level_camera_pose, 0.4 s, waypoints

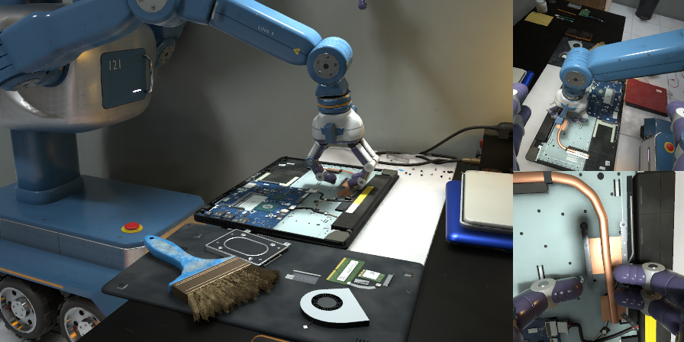R 161 325 929, 16 98 10, 88 -9 -47, 26, tips 0 -22 129, 12 21 131, -12 21 131. L 130 -15 1052, -26 57 -78, -96 -11 24, 126, tips 0 75 145, 12 -74 147, -12 -74 147. Camera 349, 0 31 95, 100 1 0
R540581482516598510588491453026t500500500i500500500m500500500 L532496513474557422404489524126t500500500i500500500m500500500

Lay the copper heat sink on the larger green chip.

R541584482515598510588491454025t500499500 L532496513474557422404489525126
